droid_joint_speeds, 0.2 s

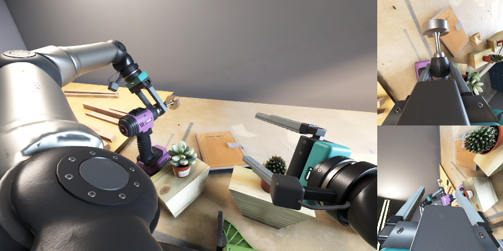R joints 59 11 -64 127 -142 55 -43, 306 233 286, 26 93 -25, -34 -15 -93, 80. L joints 55 109 -61 64 133 -84 -13, 245 596 214, 43 -30 -85, 40 -78 47, 44. Torso joints 385. Camera 57 77 477, 44 73 -52, 86 -52 0

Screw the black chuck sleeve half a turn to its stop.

[0.00, 0.01, 0.00, 0.00, 0.00, 0.00, 0.00, 0.00, 0.16, -0.22, -0.21, -0.57, 0.44, -0.34, -0.26, 0.57, 0.000]
